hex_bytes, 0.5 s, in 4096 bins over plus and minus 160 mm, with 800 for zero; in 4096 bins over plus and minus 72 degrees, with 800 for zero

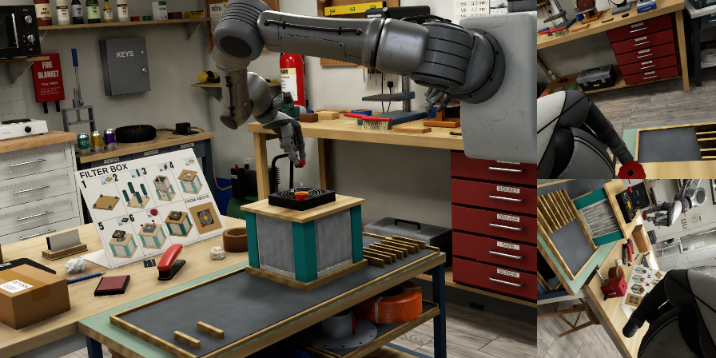R 504 275 2175, -39 82 41, -77 -5 -64, 25, tips 14 22 134, 16 80 135, 7 47 80, -11 43 71. L 57 333 1780, 25 96 -11, -40 0 -92, 11, tips 15 -32 134, 16 -69 135, 7 -49 67, -11 -47 60. Base. Camera 617, -1 21 98, 100 7 0

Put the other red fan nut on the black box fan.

800800800800800800C1E8008008008008008008008008008008008007AF7F993C800800800FFF800800800800800800800800800800800800800800800
